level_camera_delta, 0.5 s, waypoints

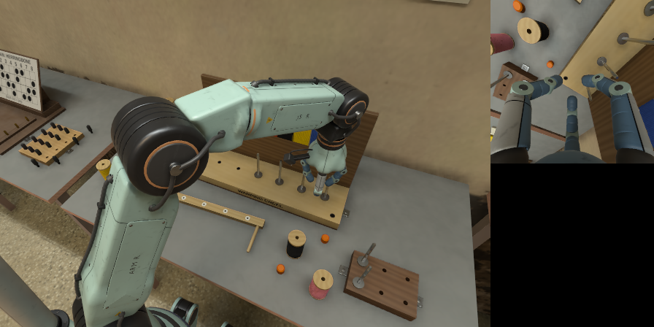R 166 573 434, -1 100 0, 33 0 95, 35, tips 0 -25 147, 22 13 147, -22 13 146. Base. Camera 753, -3 75 66, 100 4 0

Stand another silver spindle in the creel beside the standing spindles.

R609514353500452500499t500500499i500500499m499500500 B500500500
